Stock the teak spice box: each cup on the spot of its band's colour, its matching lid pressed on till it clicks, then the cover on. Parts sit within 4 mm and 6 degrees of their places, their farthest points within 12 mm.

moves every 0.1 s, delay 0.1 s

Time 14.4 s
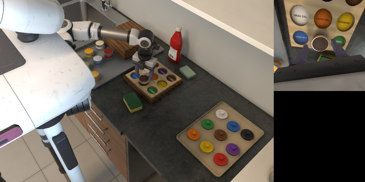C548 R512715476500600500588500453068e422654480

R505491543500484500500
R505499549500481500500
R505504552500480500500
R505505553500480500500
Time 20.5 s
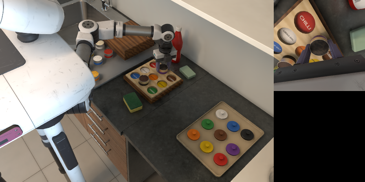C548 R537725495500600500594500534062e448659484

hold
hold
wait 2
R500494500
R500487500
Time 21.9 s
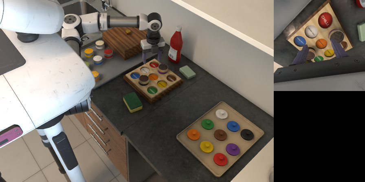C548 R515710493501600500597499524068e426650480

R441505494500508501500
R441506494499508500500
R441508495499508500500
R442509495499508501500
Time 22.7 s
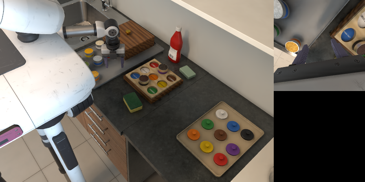C548 R467716488501600500600499501068e383656457

R446513495500507501500
R452513495500506501500
R465510496500505500500
R478507498
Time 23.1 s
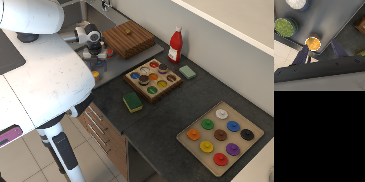C548 R448721486500600500600500493068e370659441

R489504499
R496501500500501501500
hold
hold
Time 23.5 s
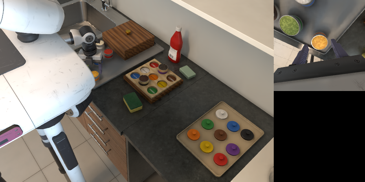C548 R445722485500600500600500491068e369660439

R500504500
R500509499
R500515499
R500518499
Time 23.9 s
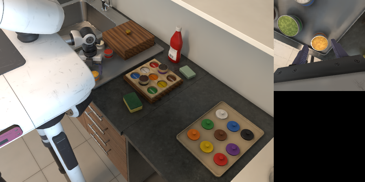C548 R445725485500600500600500491068e369661439

R500515499
R500509500500500500460
R500504500500500500460
R500502500500500500460
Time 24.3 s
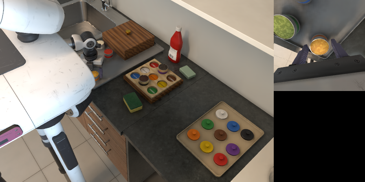C548 R445730485500600500600500491068e369663439

R500501500
hold
hold
hold
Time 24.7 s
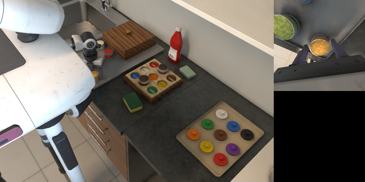C548 R445730485500600500600500491053e369663439

R500500500500500500460
R500500500500500500490
R500500500500500500490
R500500500500500500490
hold
R501499500
R502495500
R504489500
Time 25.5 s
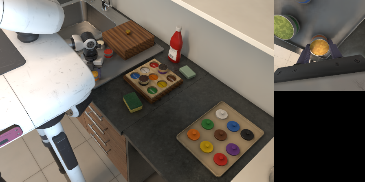C548 R446729485500600500600500491050e369663439

R513481500
R525476499e512492519
R539476499
R549479499
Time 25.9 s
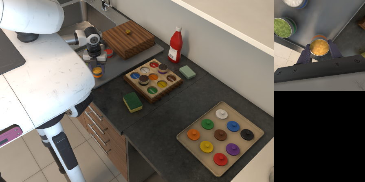C548 R455721485500600500600500491050e374659447

R555482499
R557483499
R557485498
R558486498
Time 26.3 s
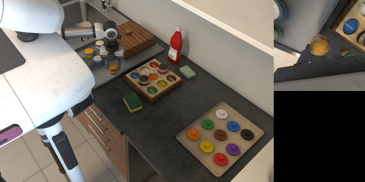C548 R478714485499600500600501491050e391655464

R558488498
R558491499
R558495499
R558499498
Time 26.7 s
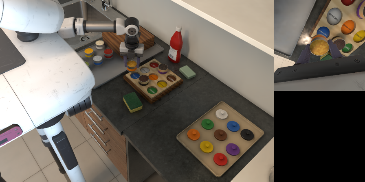C548 R502710485499600500600501491050e413651476

R554503498
R548506499
R535507500
R523505499
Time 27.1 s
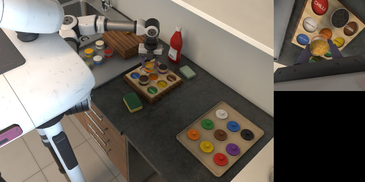C548 R521712485499600500600501491050e432652482

R511502500
hold
hold
hold
hold
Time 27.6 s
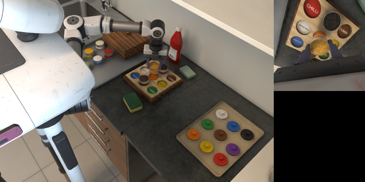C548 R524713485500600500600500491050e434652482

R500505500
R500511500
R500519500
R500524499
R500523499
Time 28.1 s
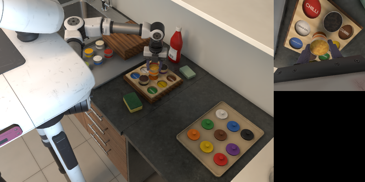C548 R524718485500600500600500491050e435656483

R500517500
R500510501
R500506500500500500518
R500503500
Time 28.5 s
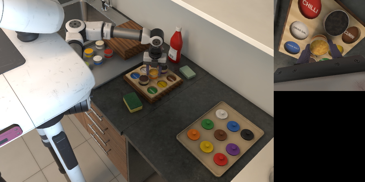C548 R524725485500600500600500491050e435658483

hold
R500501500
hold
hold
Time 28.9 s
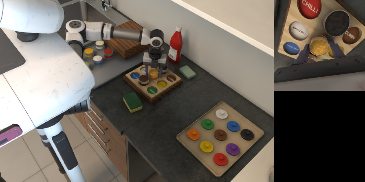C548 R524725485500600500600500491068e435659483

hold
hold
R500493500
R500485500
R499472501
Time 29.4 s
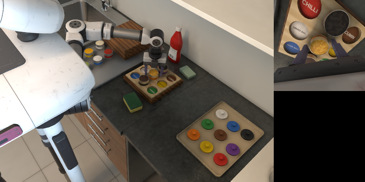C548 R524723484500600500600500491068e435657483

R496465504
R486466511
R475475519
R464486528
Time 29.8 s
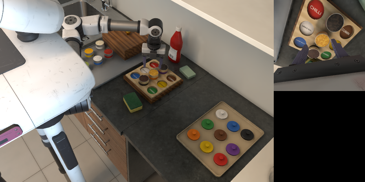C548 R519710489500600500600500491068e429651481

R457493533
R453498536
R453501536
R453503536500500500500
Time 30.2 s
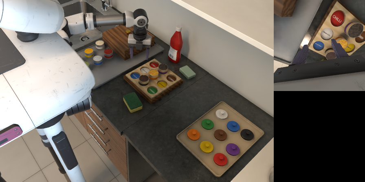C548 R500708502500600500600500491068e414652477

R453504536
R453505536
R454506536
R454508536
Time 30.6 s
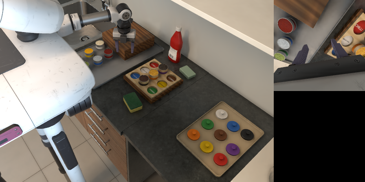C548 R481710517500600500600500491068e403654472

R455511535
R459518531
R466524527
R476524519
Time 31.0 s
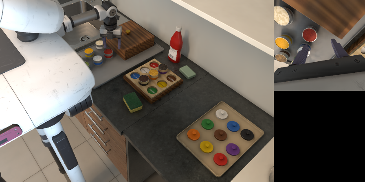C548 R464717529500600499600500491068e397658469

R486518511
R493510505
hold
hold
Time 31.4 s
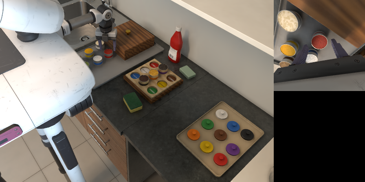C548 R460722532500600500600500491068e397661469

hold
R500504500
R500510500
R500516500
R500519500
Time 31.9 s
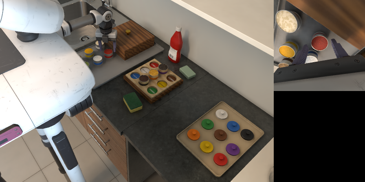C548 R460725532500600500600500491068e397663469

R500516500
R500509501500500499460
R500504500500500500460
R499502500500500500460
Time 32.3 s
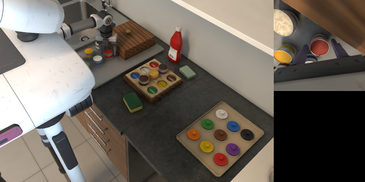C548 R460730533500600500600500491058e397665469

R500501500500500500460
R500501500500500500490
R500501500500500500490
R500501500500500500490
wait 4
R500494500
R500485500
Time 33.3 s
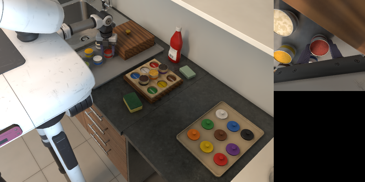C548 R460730532500600500600500491050e397665469

R502471499
R507462497
R517458494e507484503
R528461490e514484507
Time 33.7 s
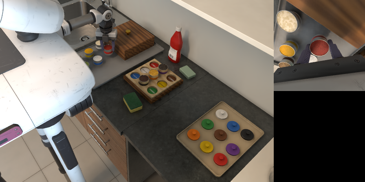C548 R461718532500600500600500491050e398658469

R539470485
R547479482
R553488480
R555495479
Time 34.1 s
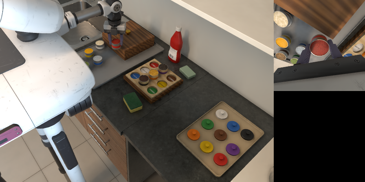C548 R478707526500600500600500491050e407653474

R555499479
R554503479
R555506479
R554509479
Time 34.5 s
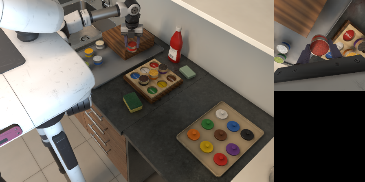C548 R501707518500600500600500491050e422653480

R553510480
R548511481
R537509485
R524507491
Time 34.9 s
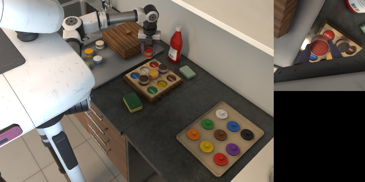C548 R521711510500600500600500491050e437654483

R512503496
hold
R500500500
hold
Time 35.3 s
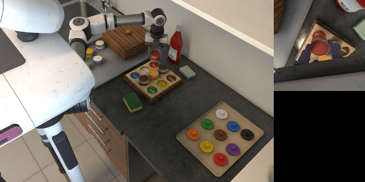C548 R526713508500600500600500491050e440655483

hold
R500505500
R500511501
R500520501
R500525501
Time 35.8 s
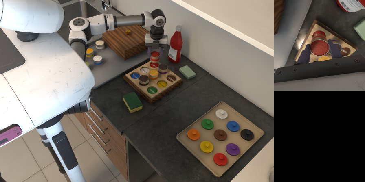C548 R526716509500600500600500491050e440657484

R500523500
R500517500
R500511500
R500507500500500500518
